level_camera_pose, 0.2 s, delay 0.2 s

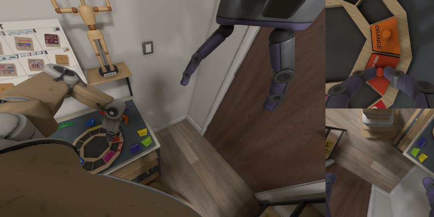R 111 120 163, 0 100 0, -88 0 48, 126, tips 0 -74 146, 0 74 147. L -298 608 340, -32 92 22, 57 0 82, 7, tips 0 12 145, 0 -11 146. Base. Camera 650, 0 72 69, 100 0 0
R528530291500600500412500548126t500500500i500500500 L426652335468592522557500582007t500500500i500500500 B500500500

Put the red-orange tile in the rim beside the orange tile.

L425651335468592522557500582015t500505500i500495500
